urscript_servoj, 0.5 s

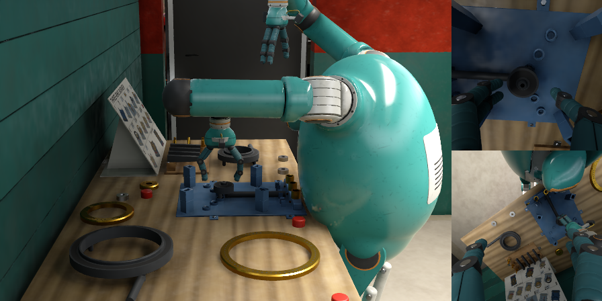R joints 113 54 -46 111 128 -114 6, 287 -103 404, 0 0 -100, 0 100 0, 126, tips 0 -75 146, 12 74 147, -12 74 147. L joints 89 55 -81 120 -92 80 114, 362 116 74, -2 1 -100, 86 50 -1, 77, tips 0 48 146, 12 -46 147, -12 -46 147. Torso joints 482. Base. Camera -436 1548 628, 46 -84 -28, -88 -48 0
servoj([1.9797, 0.9504, -0.7947, 1.9390, 2.2267, -1.9949, 0.1051]) # right
rq_move(0) # right
set_thumb([0.000, -0.075, 0.146]) # right
set_index([0.012, 0.074, 0.147]) # right
set_middle([-0.012, 0.074, 0.147]) # right
servoj([1.5458, 0.9522, -1.4081, 2.0949, -1.6052, 1.4025, 1.9935]) # left
rq_move(99) # left
set_thumb([0.000, 0.048, 0.146]) # left
set_index([0.012, -0.046, 0.147]) # left
set_middle([-0.012, -0.046, 0.147]) # left
set_torso([0.482])
set_base([0.000, 0.000, 0.0000])

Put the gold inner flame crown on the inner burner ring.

servoj([1.6003, 0.9071, -1.3616, 1.7298, -1.5109, 1.4658, 2.0191]) # left
rq_move(98) # left
set_index([0.012, -0.047, 0.147]) # left
set_middle([-0.012, -0.047, 0.147]) # left
set_base([0.000, 0.000, 0.0002])
